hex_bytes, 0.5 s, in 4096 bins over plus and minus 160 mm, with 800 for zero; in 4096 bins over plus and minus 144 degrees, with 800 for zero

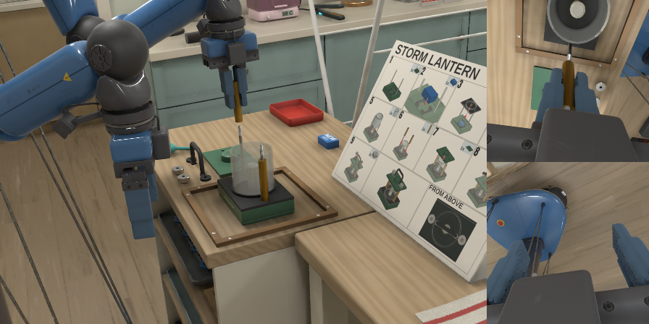R -165 379 720, 1 100 0, 10 0 -99, 94. L -41 343 1076, 4 100 -1, -94 3 -35, 14. Base. Camera 539, -3 40 92, 100 8 0

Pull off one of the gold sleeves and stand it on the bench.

8008008008008008000003E374C9A87F97F9800FEB800800800
